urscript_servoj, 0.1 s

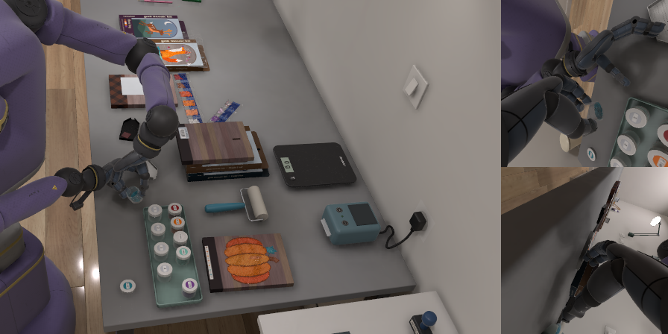R joints 46 -16 -91 62 -11 -13 -20, 382 302 25, 76 49 -41, -54 84 2, 83, tips 17 -11 104, 26 92 107, 7 92 107. L joints 56 48 -55 106 93 -86 -119, 442 207 113, 39 -28 -88, 88 39 27, 26, tips 16 -18 106, 26 -60 107, 7 -60 107. Torso joints 312. Camera 1030 -524 1144, -28 67 -69, 84 51 15
servoj([0.8064, -0.2801, -1.5954, 1.0746, -0.1858, -0.2312, -0.3570]) # right
rq_move(0) # right
set_thumb([0.017, -0.011, 0.104]) # right
set_index([0.026, 0.092, 0.107]) # right
set_middle([0.007, 0.092, 0.107]) # right
servoj([0.9690, 0.8438, -0.9681, 1.8439, 1.6207, -1.4987, -2.0820]) # left
rq_move(176) # left
set_thumb([0.016, -0.018, 0.106]) # left
set_index([0.026, -0.060, 0.107]) # left
set_middle([0.007, -0.060, 0.107]) # left
set_torso([0.312])

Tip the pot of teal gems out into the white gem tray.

servoj([0.8086, -0.2811, -1.5987, 1.0732, -0.1839, -0.2345, -0.3577]) # right
set_index([0.026, 0.093, 0.107]) # right
servoj([0.9992, 0.9286, -0.9892, 1.9429, 1.5949, -1.6064, -2.1132]) # left
rq_move(222) # left
set_thumb([0.017, -0.026, 0.104]) # left
set_index([0.026, -0.054, 0.105]) # left
set_middle([0.007, -0.057, 0.106]) # left
